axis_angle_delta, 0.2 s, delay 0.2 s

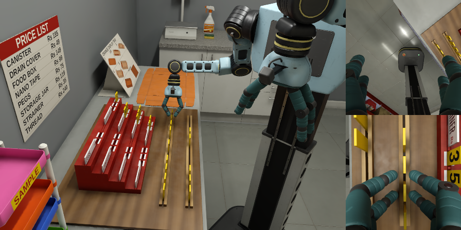R 173 -466 93, 30 25 -92, 64 -77 0, 16, tips 19 -16 131, 19 16 131, -19 16 131, -19 -16 131. L 539 134 492, 0 0 -100, 0 -100 0, 112, tips 19 66 131, 19 -66 131, -19 -66 131, -19 66 131. Base. Camera 1027 304 774, -64 -57 -51, -68 73 4

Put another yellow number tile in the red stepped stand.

right position: 0.0 -0.2 -0.1; thumb: 0.0 -0.1 -0.1; middle: 0.0 0.0 0.0; ring: 0.0 0.0 0.0
left position: 0.0 0.0 0.0
base: 0.0 0.0 0.0
